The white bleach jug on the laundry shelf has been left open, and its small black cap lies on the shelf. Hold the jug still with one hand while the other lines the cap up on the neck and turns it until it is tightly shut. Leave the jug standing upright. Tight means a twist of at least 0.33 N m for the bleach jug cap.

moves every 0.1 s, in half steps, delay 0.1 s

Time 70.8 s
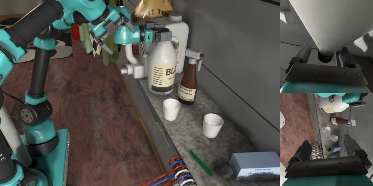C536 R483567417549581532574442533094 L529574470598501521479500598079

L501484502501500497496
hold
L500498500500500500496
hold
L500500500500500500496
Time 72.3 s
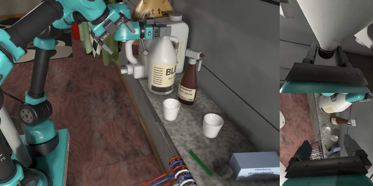C536 R483567417549581532574442533094 L529573470598500522478500598051

hold
L500500500500500500496
hold
L500500500500500500496
hold
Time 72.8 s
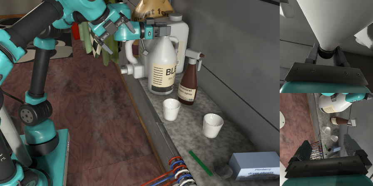C536 R483567417549581532574442533094 L529573470598500522478500598040

L500500500500500500496
hold
L500500500500500500496
hold
L500500500500500500496
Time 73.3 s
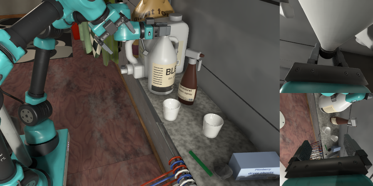C536 R483567417549581532574442533094 L529573470598500521479500598037

hold
hold
L502500499
hold
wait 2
L500498500
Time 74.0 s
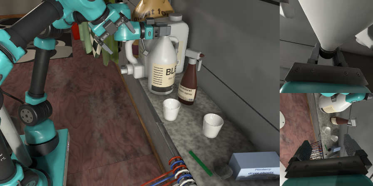C536 R483567417549581532574442533094 L530573470598500522478500598037

L500494500
L503490503500498500500
L509486507500496500500
L521486516500494500500
L532488523499490498500
